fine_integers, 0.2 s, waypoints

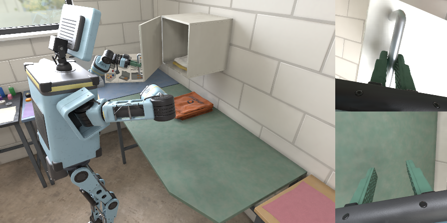R 474 -234 257, 61 -5 -79, 79 -8 61, 50. L 513 108 459, 76 -59 -28, 62 79 0, 14. Base. Camera -237 -1092 950, 54 66 -52, 77 -64 -1
47377,-23406,25671,19210,17426,6004,4964,51282,10800,45899,6152,17727,-4585,1384,0,0,0

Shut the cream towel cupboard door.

47302,-23351,25723,19201,17424,6013,4963,51058,10760,45797,6228,17711,-4664,688,-9,4,-1
